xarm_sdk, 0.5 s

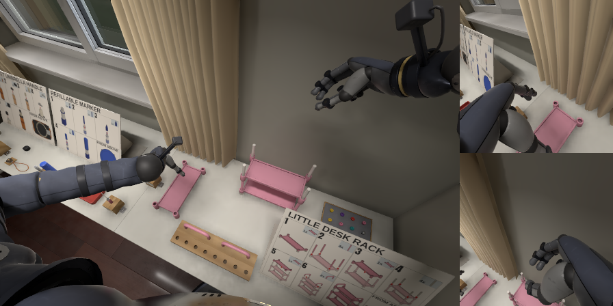R 501 -112 567, 0 59 -81, 100 0 0, 24, tips 15 27 124, 24 66 125, 6 66 125, -10 40 66, -21 39 59. L 502 290 215, 27 -28 -92, -65 -76 3, 96, tips 15 12 123, 24 -106 124, 7 -106 125, -10 -40 66, -21 -39 60. Base. Camera 123 13 847, 59 10 -80, 18 -98 0
right.set_servo_cartesian([501.1, -112.4, 567.1, -179.9, -36.3, 89.7])
right.set_gripper_position(211)
right.move_thumb(14.6, 27.1, 123.9)
right.move_index(23.7, 66.1, 125.1)
right.move_middle(5.9, 65.8, 125.0)
right.move_ring(-9.5, 40.1, 66.3)
right.move_little(-21.3, 38.5, 59.5)
left.set_servo_cartesian([502.0, 289.9, 215.3, 178.1, -22.8, -40.1])
left.set_gripper_position(850)
left.move_thumb(15.1, 12.3, 123.0)
left.move_index(23.6, -105.9, 124.1)
left.move_middle(6.8, -106.3, 125.3)
left.move_ring(-9.7, -40.5, 65.9)
left.move_little(-21.0, -38.9, 59.5)
base.move(0.0, 0.0, 0.0)

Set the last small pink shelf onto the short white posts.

right.set_servo_cartesian([501.3, -112.9, 567.0, -179.9, -36.3, 89.7])
right.move_thumb(14.7, 27.1, 123.9)
right.move_index(23.7, 65.6, 125.0)
right.move_ring(-9.6, 40.0, 66.2)
right.move_little(-20.8, 38.6, 58.9)
left.set_servo_cartesian([501.0, 299.4, 106.7, 179.9, -25.2, -20.7])
left.move_thumb(15.4, 12.8, 122.7)
left.move_index(23.5, -105.5, 123.8)
left.move_middle(6.8, -106.4, 125.3)
left.move_ring(-9.7, -40.1, 65.4)
left.move_little(-20.8, -39.2, 59.6)
base.move(-0.1, 0.0, 0.0)
